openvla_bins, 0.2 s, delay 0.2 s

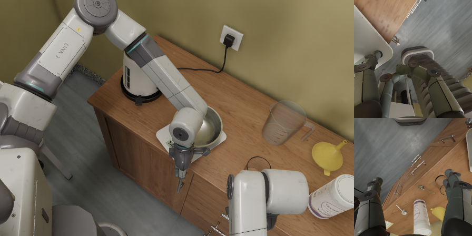R 179 254 738, -7 51 86, -18 -85 49, 126, tips 0 -75 146, 12 74 147, -12 74 147. L 12 187 963, -5 70 71, 5 71 -70, 0, tips 0 -20 117, 12 -74 146, -12 3 134. Camera 972, 7 -51 -86

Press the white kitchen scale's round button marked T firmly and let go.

128 128 128 128 128 128 255 128 128 128 128 128 128 128 128 128 128 123 119 128 128 128 59 128 169 151 128 158 122 128 97 140
